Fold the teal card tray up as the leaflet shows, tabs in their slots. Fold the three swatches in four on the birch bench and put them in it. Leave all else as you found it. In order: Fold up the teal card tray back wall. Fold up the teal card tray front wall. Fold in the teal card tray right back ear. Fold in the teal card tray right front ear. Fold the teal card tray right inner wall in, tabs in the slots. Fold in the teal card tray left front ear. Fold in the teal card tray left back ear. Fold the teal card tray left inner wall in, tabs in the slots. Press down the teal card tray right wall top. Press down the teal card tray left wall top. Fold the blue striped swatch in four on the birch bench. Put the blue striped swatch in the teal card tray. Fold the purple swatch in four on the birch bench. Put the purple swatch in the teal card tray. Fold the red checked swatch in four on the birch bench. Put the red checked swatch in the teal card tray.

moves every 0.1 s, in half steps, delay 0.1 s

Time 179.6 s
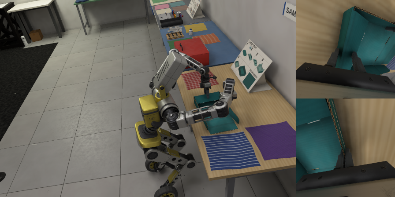C537 R605798587495600500599505512002e577744522 L575794618504597474513474404039e523723681

hold
hold
hold
L499510504506500502495
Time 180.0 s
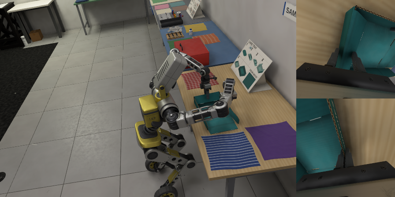C537 R605798587495600500599505512002e577744522 L575794619504598478513478403039e524722679

L499514507513500503489
L500514510516500502500
L501514506513500503493
L501514508515500504494
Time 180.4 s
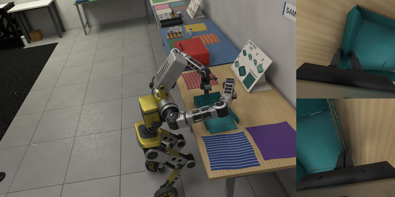C537 R605798587495600500599505512002e577744522 L575796620502599487513487402023e525720676

L499512507516500502494
L498512509514500501500
L500510510512500502490
L498510512510500503500
